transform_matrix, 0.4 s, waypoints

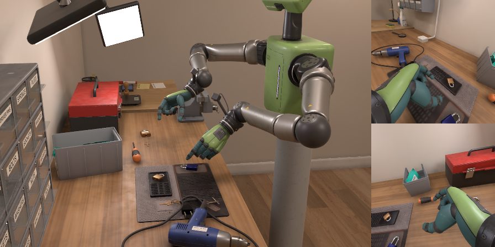R 520 -39 148, 28 64 -72, 91 -41 0, 47, tips 15 5 125, 15 89 126, 7 44 74, -10 40 66, -21 39 59. L 479 235 110, 57 -36 -74, -53 -85 0, 35, tips 15 -13 124, 15 -81 126, 6 -43 74, -10 -40 66, -22 -39 58. Camera 739 1571 706, -16 -93 -34, -98 17 0
right matrix: 0.290 0.914 0.283 0.520 0.656 -0.405 0.637 -0.039 0.697 0.001 -0.717 0.148; gripper: 0.047; thumb: 0.015 0.005 0.125; index: 0.015 0.089 0.126; middle: 0.007 0.044 0.074; ring: -0.010 0.040 0.066; little: -0.021 0.039 0.059
left matrix: 0.626 -0.529 0.573 0.479 -0.389 -0.849 -0.359 0.235 0.676 0.001 -0.737 0.110; gripper: 0.035; thumb: 0.015 -0.013 0.124; index: 0.015 -0.081 0.126; middle: 0.006 -0.043 0.074; ring: -0.010 -0.040 0.066; little: -0.022 -0.039 0.058

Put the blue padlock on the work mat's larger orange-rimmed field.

right matrix: 0.290 0.914 0.283 0.520 0.656 -0.406 0.637 -0.039 0.697 0.001 -0.717 0.148; thumb: 0.015 0.004 0.125; ring: -0.010 0.040 0.065; little: -0.022 0.039 0.059
left matrix: 0.564 -0.549 0.617 0.491 -0.369 -0.836 -0.406 0.303 0.739 0.001 -0.674 0.137; gripper: 0.049; thumb: 0.015 -0.004 0.124; index: 0.015 -0.091 0.126; middle: 0.006 -0.044 0.073; little: -0.021 -0.039 0.060
